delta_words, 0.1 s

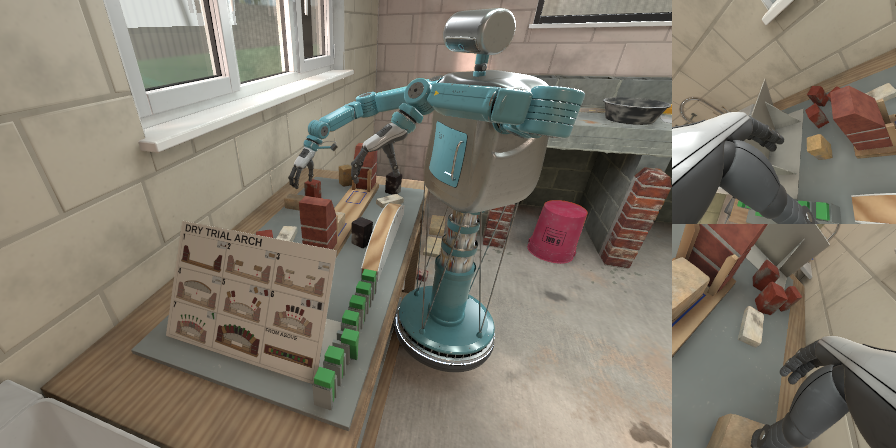R -147 551 1296, -8 99 7, -63 0 -78, 71, tips 15 4 125, 21 89 126, 4 89 125. L 101 345 855, 0 100 0, 97 0 25, 96, tips 15 12 123, 21 -106 124, 4 -106 125. Base. Camera 709, -1 50 86, 100 2 0

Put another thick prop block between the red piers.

R left 16 down 11 away 24 tipaway 2 ccw 8 tipleft 3 open 1t500499500i500500500m500500500 L right 0
